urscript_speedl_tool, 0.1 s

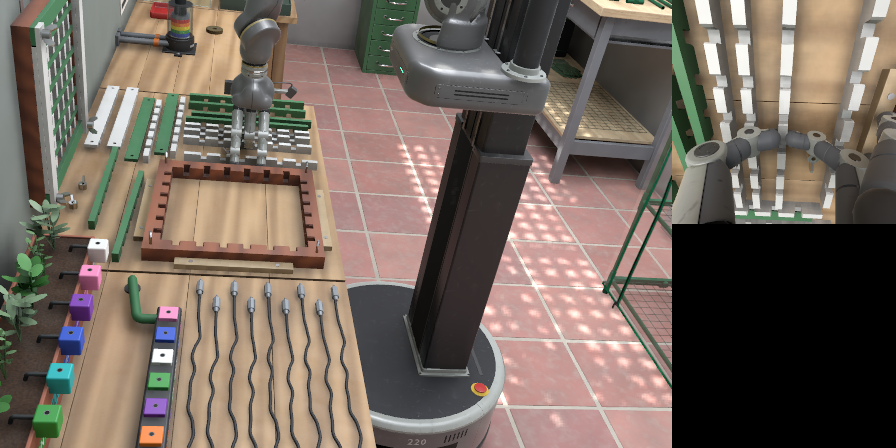R -105 800 1576, 0 100 2, 8 2 -100, 5, tips 0 -16 158, 30 120 161, 0 12 160, -30 120 161. Base. Camera 1600, 7 54 84, 99 -13 0

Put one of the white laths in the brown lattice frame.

speedl(in_tool([0.000, 0.000, -0.024, 0.00, 0.00, 0.00]), a=5)
rq_move(254)
set_thumb([0.000, 0.000, 0.000])
set_index([0.000, -0.022, 0.018])
set_middle([0.000, 0.000, 0.000])
set_ring([0.000, -0.028, 0.020])
set_base([0.000, 0.000, 0.00])
